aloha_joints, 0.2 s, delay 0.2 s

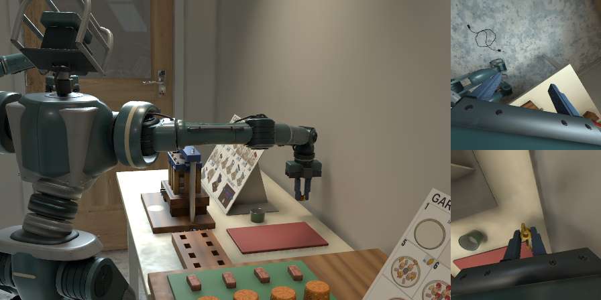R joints 97 73 -113 58 -80 77 -42, 438 -622 74, 0 -1 -100, 44 -90 1, 20. L joints 120 52 -97 98 -69 104 -65, 440 263 306, 0 0 -100, 93 -37 0, 98. Torso joints 301. Base. Camera -1204 -772 658, 94 24 -26, 25 -97 3
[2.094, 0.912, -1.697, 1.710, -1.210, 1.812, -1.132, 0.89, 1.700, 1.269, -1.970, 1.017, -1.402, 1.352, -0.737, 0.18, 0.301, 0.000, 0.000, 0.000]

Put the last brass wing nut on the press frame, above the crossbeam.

[2.092, 0.913, -1.698, 1.712, -1.212, 1.809, -1.132, 0.89, 1.964, 1.375, -1.928, 1.247, -1.522, 1.621, -0.661, 0.10, 0.302, 0.000, 0.000, 0.000]
